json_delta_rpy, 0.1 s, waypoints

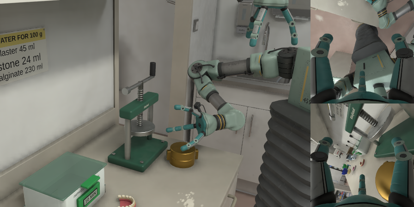R 498 -223 137, 100 -1 -4, -4 -2 -100, 142, tips 0 -82 146, 71 41 147, -71 41 147. L 310 -51 485, 0 0 -100, 0 -100 0, 142, tips 0 82 147, 71 -41 147, -71 -41 147. Camera 950 768 643, -32 -88 -36, -94 33 4

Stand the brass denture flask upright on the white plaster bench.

{"right": {"position": {"x": -7.2, "y": 1.8, "z": 53.4}, "rotation": {"roll": 0.0, "pitch": 0.1, "yaw": 9.4}, "thumb": {"thumb_x": 0.0, "thumb_y": -0.2, "thumb_z": 0.9}, "index": {"index_x": 0.0, "index_y": 0.6, "index_z": -0.5}, "middle": {"middle_x": -0.5, "middle_y": 0.4, "middle_z": -0.8}}, "left": {"position": {"x": -0.3, "y": 0.6, "z": 0.2}, "rotation": {"roll": -0.1, "pitch": -0.1, "yaw": 0.0}}}
